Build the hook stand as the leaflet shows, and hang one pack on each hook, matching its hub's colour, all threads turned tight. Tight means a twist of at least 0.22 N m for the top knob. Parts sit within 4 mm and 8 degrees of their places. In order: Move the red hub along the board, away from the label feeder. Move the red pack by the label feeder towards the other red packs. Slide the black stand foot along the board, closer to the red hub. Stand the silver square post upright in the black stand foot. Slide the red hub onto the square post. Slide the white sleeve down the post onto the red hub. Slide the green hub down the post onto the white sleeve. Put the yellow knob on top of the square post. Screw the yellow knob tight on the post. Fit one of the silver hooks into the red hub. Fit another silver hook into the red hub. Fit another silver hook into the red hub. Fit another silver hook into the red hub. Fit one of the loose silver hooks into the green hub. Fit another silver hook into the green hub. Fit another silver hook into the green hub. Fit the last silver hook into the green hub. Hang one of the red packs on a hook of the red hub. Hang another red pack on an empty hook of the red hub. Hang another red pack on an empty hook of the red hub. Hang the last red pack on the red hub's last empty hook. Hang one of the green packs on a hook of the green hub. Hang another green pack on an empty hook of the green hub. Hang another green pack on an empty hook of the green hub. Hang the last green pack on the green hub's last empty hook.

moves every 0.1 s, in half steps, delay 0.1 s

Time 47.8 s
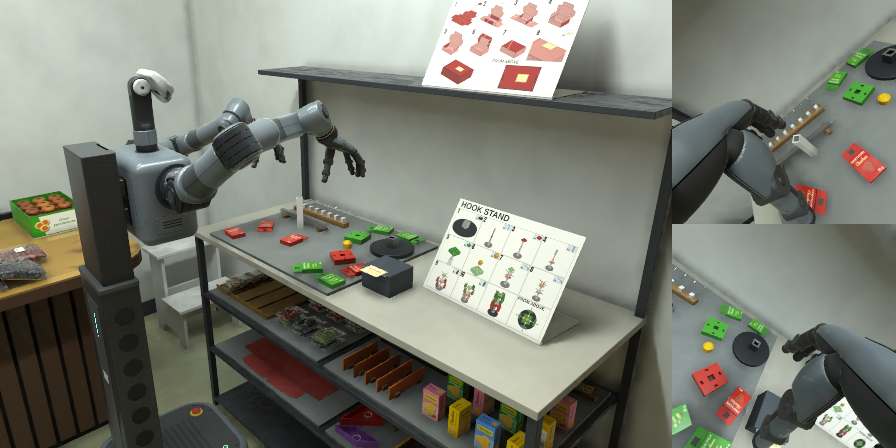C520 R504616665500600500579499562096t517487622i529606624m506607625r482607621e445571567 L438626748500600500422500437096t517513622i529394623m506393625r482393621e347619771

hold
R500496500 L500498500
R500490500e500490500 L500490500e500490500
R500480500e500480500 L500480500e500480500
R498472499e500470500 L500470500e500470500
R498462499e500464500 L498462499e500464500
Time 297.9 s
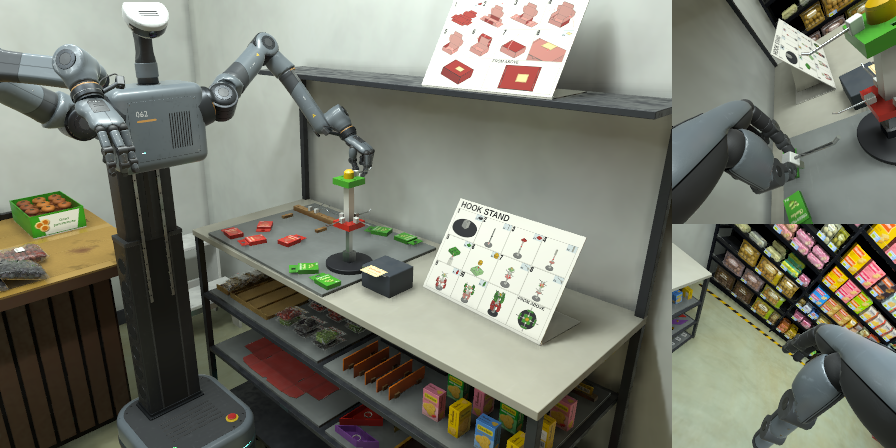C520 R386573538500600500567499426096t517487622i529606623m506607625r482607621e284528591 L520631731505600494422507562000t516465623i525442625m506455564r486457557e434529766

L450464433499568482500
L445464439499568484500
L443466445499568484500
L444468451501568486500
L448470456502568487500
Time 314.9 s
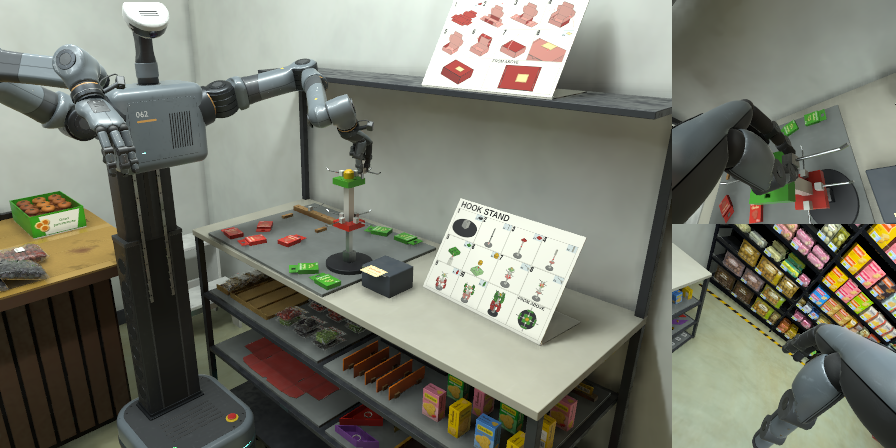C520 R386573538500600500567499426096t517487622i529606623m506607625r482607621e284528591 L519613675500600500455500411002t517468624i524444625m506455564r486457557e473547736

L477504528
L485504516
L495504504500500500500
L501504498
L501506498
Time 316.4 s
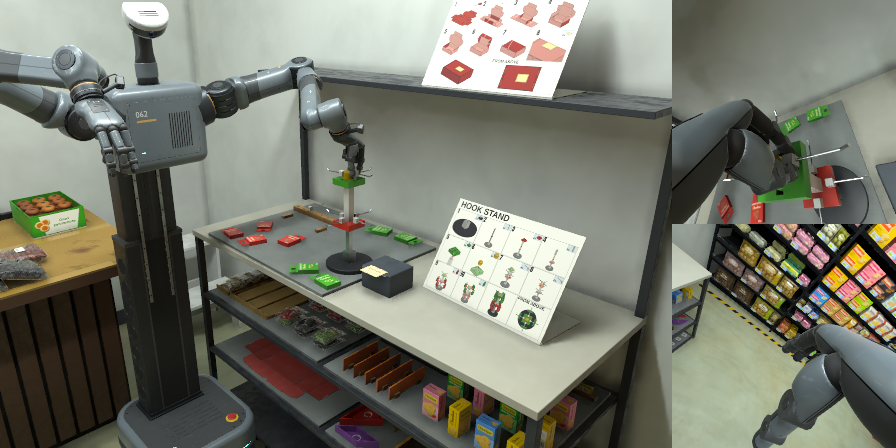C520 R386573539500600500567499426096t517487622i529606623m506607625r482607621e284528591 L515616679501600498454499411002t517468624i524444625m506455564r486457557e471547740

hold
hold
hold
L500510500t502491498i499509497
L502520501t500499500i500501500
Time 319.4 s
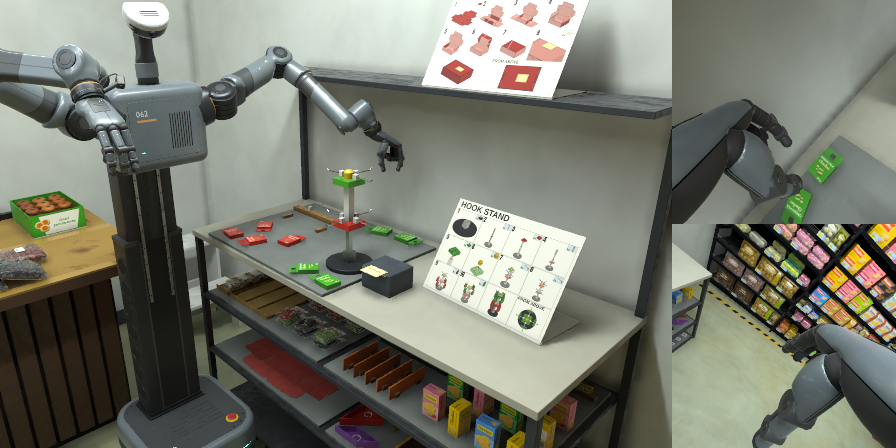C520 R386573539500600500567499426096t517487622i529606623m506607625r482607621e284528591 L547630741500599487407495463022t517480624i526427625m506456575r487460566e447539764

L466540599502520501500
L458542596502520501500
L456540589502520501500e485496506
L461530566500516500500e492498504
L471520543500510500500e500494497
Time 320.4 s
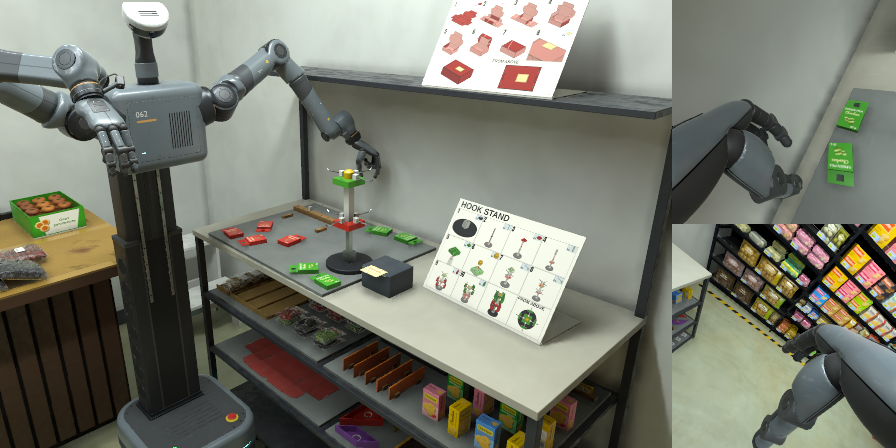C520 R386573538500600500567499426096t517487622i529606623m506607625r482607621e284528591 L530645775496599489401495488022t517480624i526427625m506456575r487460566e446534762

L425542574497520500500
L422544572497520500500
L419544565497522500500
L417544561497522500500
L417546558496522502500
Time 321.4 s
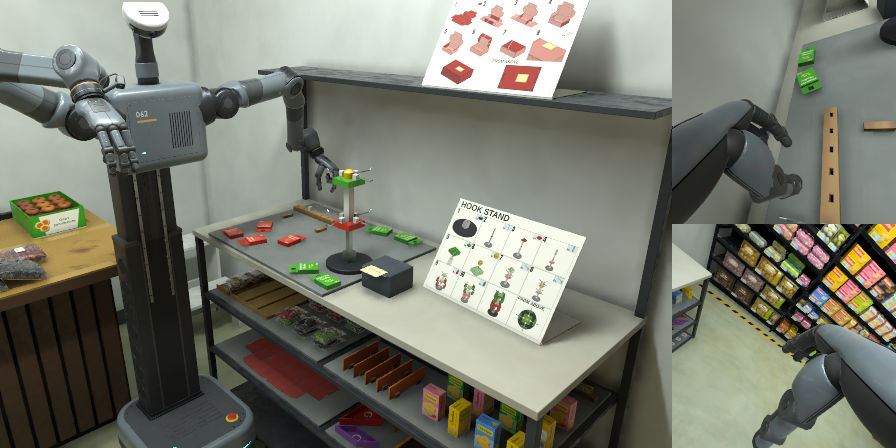C520 R386573539501600500567499426096t517487622i529606623m506607625r482607621e284528591 L484671808487598485406492532022t517480624i526427625m506456575r487460566e456565764

L436546522494524505500
L460536510495520504500
L480520503
hold
hold
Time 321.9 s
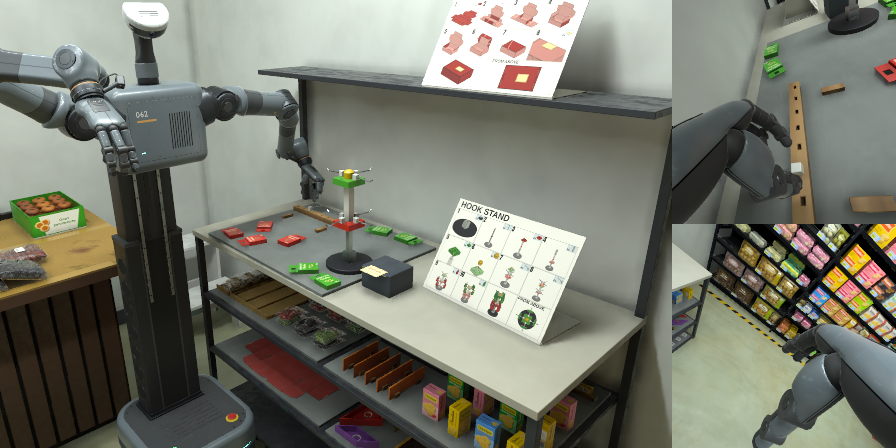C520 R386573539501600500567499426096t517487622i529606623m506607625r482607621e284528591 L472680813482597483412492548022t517480624i526427625m506456575r487460566e452578767

hold
hold
hold
L503516500500502500500t500494500i499505500
L504530501501504498500
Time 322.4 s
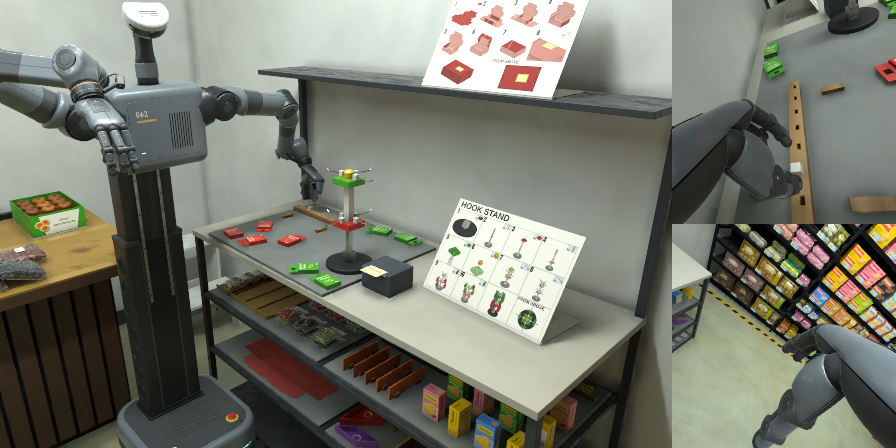C520 R386573539500600500567499426096t517487622i529606623m506607625r482607621e284528591 L472681812482597484413492548021t517479624i526428625m506456575r487460566e452579767

L503536500i499505500
L502536501t500495500i499506500
L500532500t500496500i499506500
L500524500t500496500i499506500
L500514500t500495500i499506500
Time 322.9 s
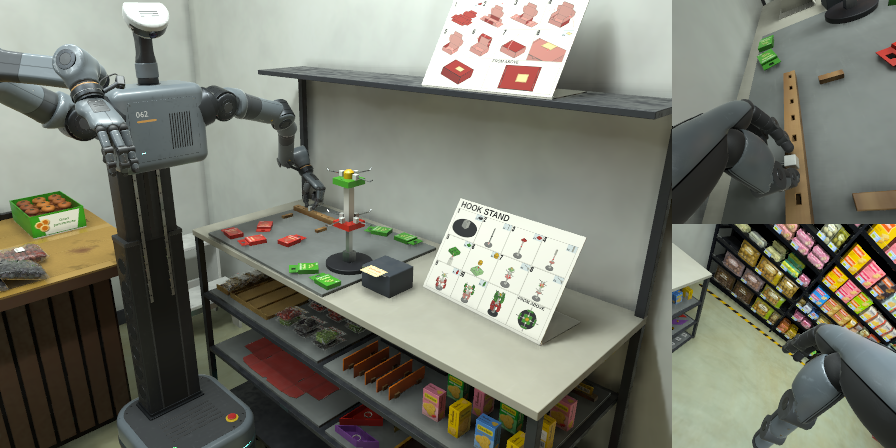C520 R386573539500600500567499426096t517487622i529606623m506607625r482607621e284528591 L473690813482597484413492549009t517471624i525437625m506456575r487460566e448588768

Lt500495500i499506500
Lt500495500i499506500
Lt500495500i499507500
Lt501495498i500506497
Lt501489496i499511495m500500497r500500497
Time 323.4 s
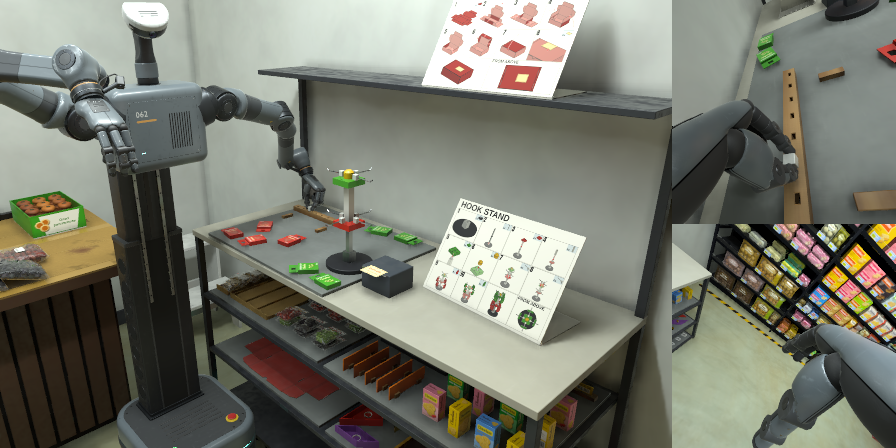C520 R386573538500600500567499426096t517487622i529606623m506607625r482607621e284528591 L473690812482597484413492549002t516468624i524442626m506456575r487460566e448588768

L499498502t502484494i499516492
L499482502m500500497r500500497
L498468499t503485495m500500497r500500497
L492460491500504503500m500500497r500500497
L481460476497508508500m500500497
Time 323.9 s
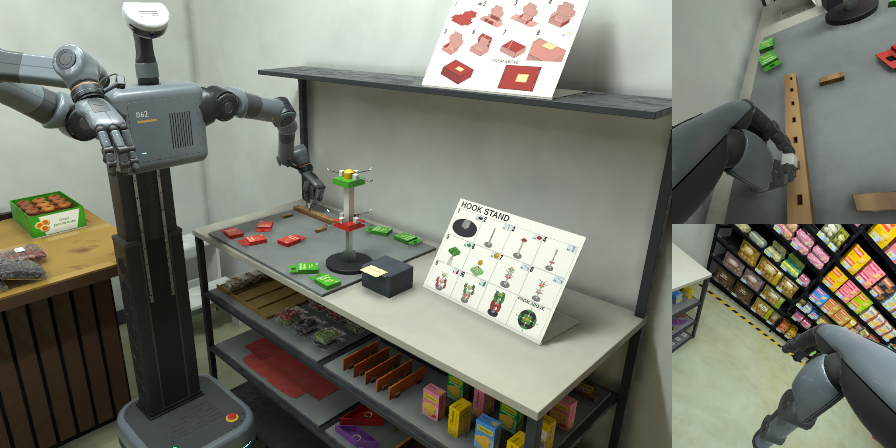C520 R386573539500600499567499426096t517487622i529606623m506607625r482607621e284528591 L472685812481597485414491550000t515466623i524443625m506456570r487460562e451582768

L470462450489518512500t504487496i499514494m500500497r500500497
L459464427484528515500t505485496i499516494m500500497
L457464413482534514500m500500497r500499497
L462462407482534514500t505485495m500500497
L466460405483534512500m500500497
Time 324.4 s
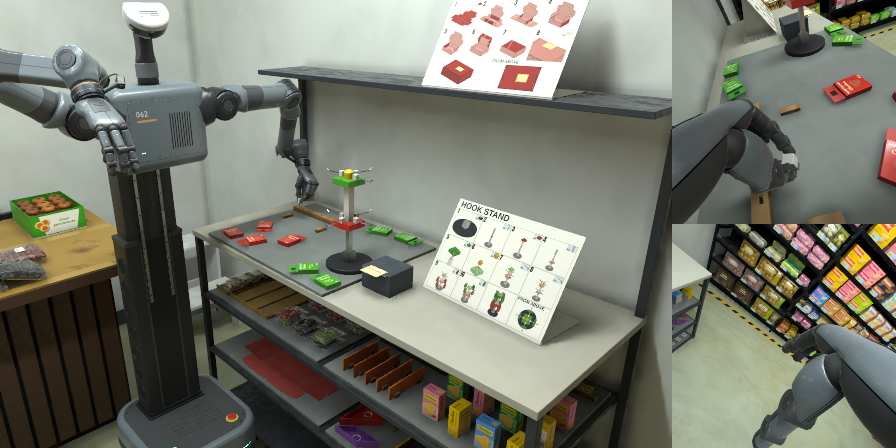C520 R386573539500600499567499426096t517487622i529606623m506607625r482607621e284528591 L461675793466592480429489570000t515466623i524443625m506456565r487459558e456565765

L469458405483534510500m500499498r500499499
L474456404481534508500
L479456404481534508500
L482454404481532508500
L487452403481532506500
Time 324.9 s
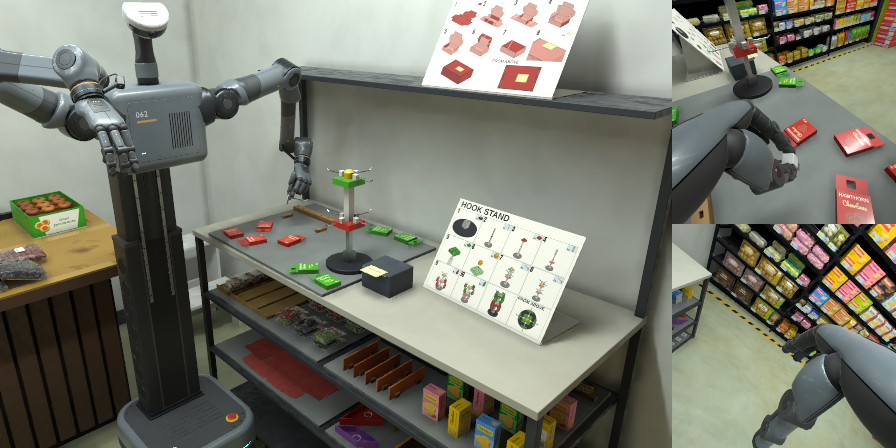C520 R386573539500600499567499426096t517487622i529606623m506607625r482607621e284528591 L454663767453586479455497589001t515466623i524443625m506455563r487458557e455547761

L490450403481534506500
L492448404481534506500
L496448405482532504500
L500446406480532503500
L503446405479534504500
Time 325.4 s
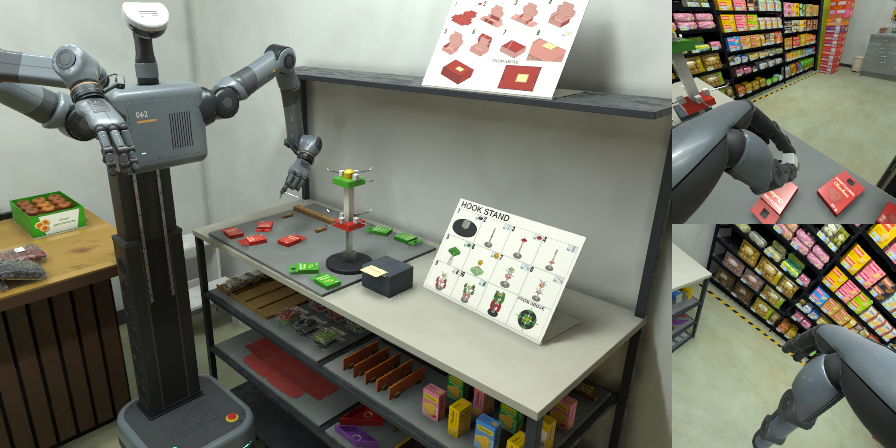C520 R386573538500600499567499426096t517487622i529606623m506607625r482607621e284528591 L452649741444581481484512598001t515466623i524443625m506455563r487458557e451535759

L505446406479536504500
L509444407480534503500
L512444407480534503500
L514442408482536504500t505487496i499514494r500499499
L515442409483536502500t505489497i499512495
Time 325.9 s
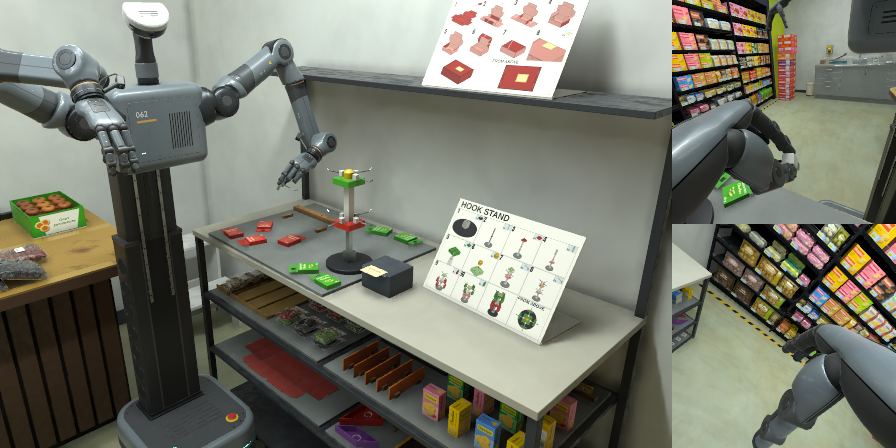C520 R386573539500600499567499426096t517487622i529606623m506607625r482607621e284528591 L455634716437576488516529594001t516466623i524443625m506455563r486458557e450533758

L520444410482536501500t504490498i499511496
L522444410482538501500t503493498i499508497
L526442412482540501500t503493498r500500501
L528442411483542500500
L531444411484542498500
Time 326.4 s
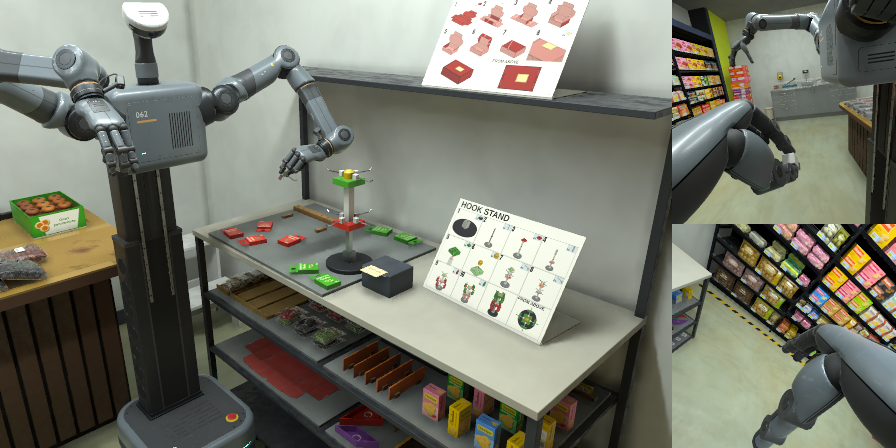C520 R386573539501600499567499426096t517487622i529606623m506607625r482607621e284528591 L461618692434575500549543576002t517468624i524443625m506455563r486457557e458543756

L533444412484544498500
L539446414484548495500t502490498i499509497
L543448415483552492500t501492498i499507497e565576416
L549450417485556486500t501490498i499509497e562560389
L552458424486558482500t502489497i499511496e553536378
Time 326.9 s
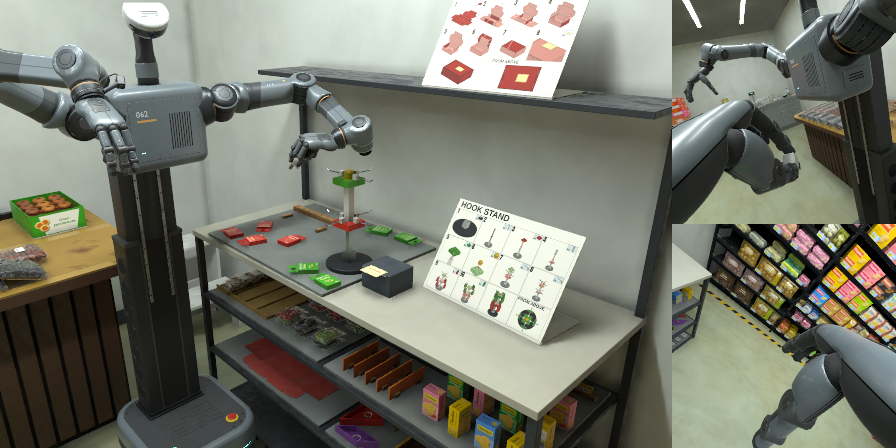C520 R386573539500600499567499426096t517487622i529606623m506607625r482607621e284528591 L473604670443580518579547539002t517467624i524443625m506455563r486457557e475564737

Re499498502 L539474447489546484500t503487496i499512495e532486399
L525490473492532487500t503486495i499514494e514436431
L520496490492524487500t503485495i499516493e503420450
L522494494492520487500t503485495e497426453
L523494492492520487500t503487496i499514495r500500499e494432451
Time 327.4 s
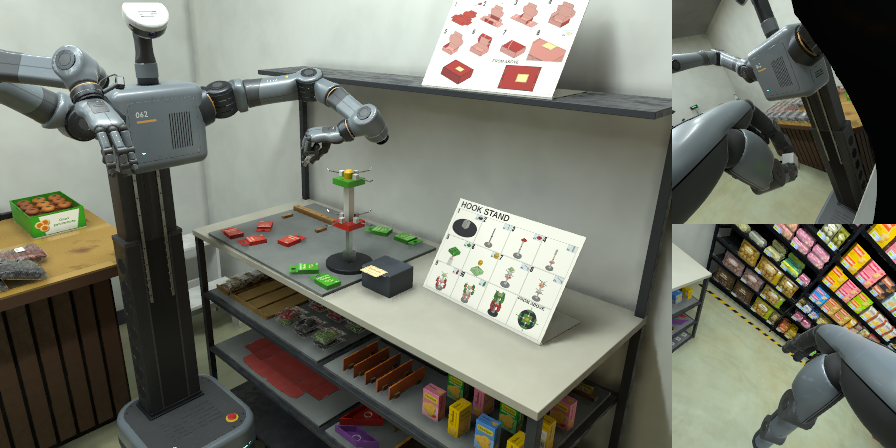C520 R385573539500600500567499426096t517487622i529606623m506607625r482607621e284527591 L482601661461588527592538508001t516466623i524443625m506455563r486457557e479551717

L532504497492528481500t503492498i499509497e492444457
L545518506485542469500t503490497i499511496e492464477
L549534524483550460500t503492498i499510497e492474504
L547546547482550457500t502490497i499511496
L535546556484542461500t503488497i499513495
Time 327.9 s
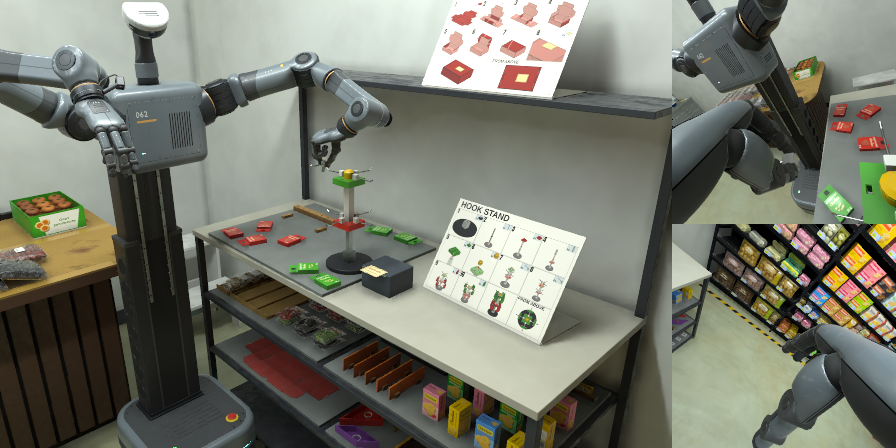C520 R386573538500600500567500426096t517487622i529606623m506607625r482607621e284527591 L494608666498597523595509469002t517467623i524442625m506455563r486457556e477541715

L524534548489530467500t503487496i499514494
L516518529494518478500t503485495i499516493
L506506509499508492500t503484495
Lt503486496i499513495
L501500496t503491498i499509497
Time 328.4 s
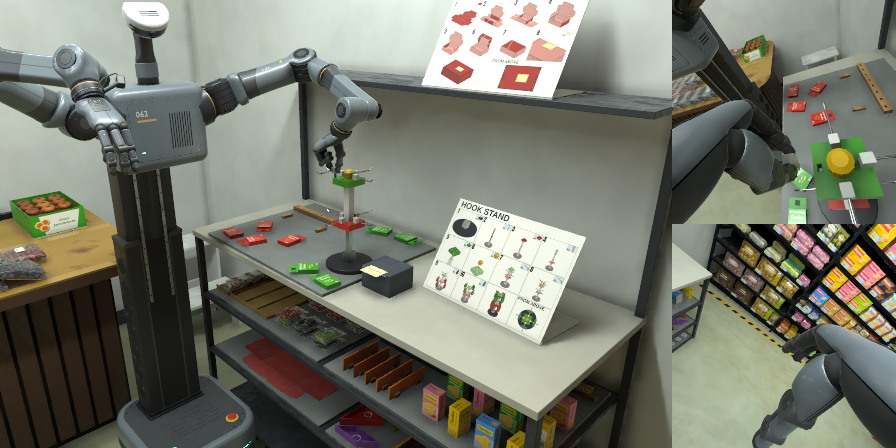C520 R386573539500600500567499426096t517487622i529606623m506607625r482607621e284527591 L499613673517597517589492454001t516467623i524443625m506455563r486457556e475539722

L500500500500500500500t503493498i499507497
L506502509r500500501
L516504519497498500500
L524506525m500500501
L524508525496498502500
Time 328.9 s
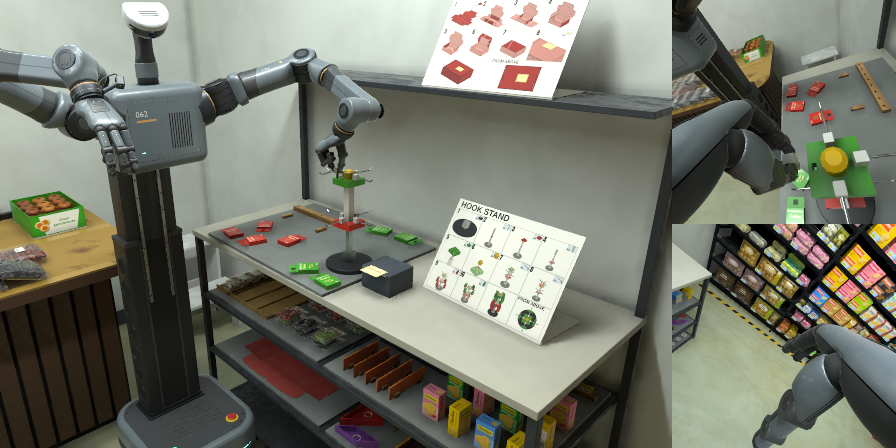C520 R385573539501600500567499426096t517487622i529606623m506607625r482607621e284527591 L502614675517597516589492455002t517467623i524442625m506455564r486457557e475540724

L517506518
L508504506
L502502501
L498502499
L500504500
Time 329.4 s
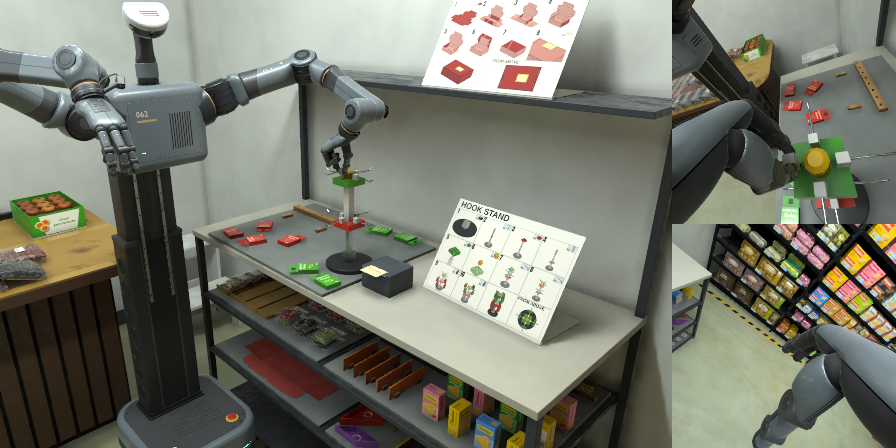C520 R386573538501600500567499426096t517487622i529606623m506607625r482607621e284527591 L504615678516598515589492456002t517467623i524442625m506455564r486457557e475541725

L500508500
L500508500
L500508500
L500506500
hold
